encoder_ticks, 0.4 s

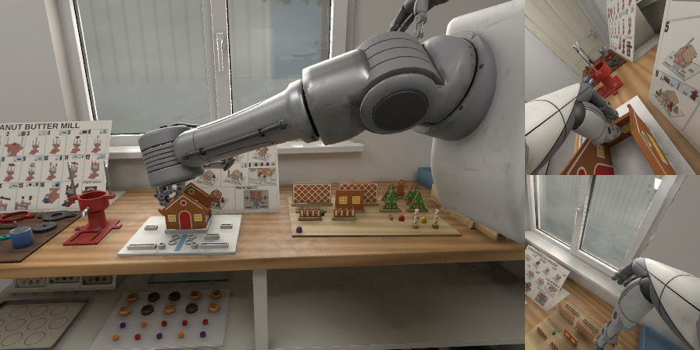R joints 97 57 -41 109 -103 93 -106, 539 -53 1395, 17 28 -94, 98 4 19, 104, tips 9 -10 133, 25 112 135, 7 113 135, -11 113 131. L joints 37 65 -47 84 34 -91 108, 642 623 934, 1 7 -100, -14 -99 -7, 2, tips 17 -40 135, 26 -58 136, 7 -59 135, -11 -47 60. Torso joints 788. Base. Camera -309 477 1281, 95 -15 -27, -16 -99 -2
3156,2702,1581,3291,878,3107,841,104,9,-10,133,25,112,135,7,113,135,-11,113,131,2472,2783,1518,3003,2432,1013,3275,2,17,-40,135,26,-58,136,7,-59,135,-11,-47,60,788,0,0,2048

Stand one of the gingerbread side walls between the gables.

3156,2702,1580,3291,878,3107,841,104,9,-10,133,25,112,135,7,113,135,-11,113,131,2471,2782,1518,3001,2430,1015,3275,4,17,-39,135,26,-59,136,7,-60,135,-11,-46,60,788,0,0,2048
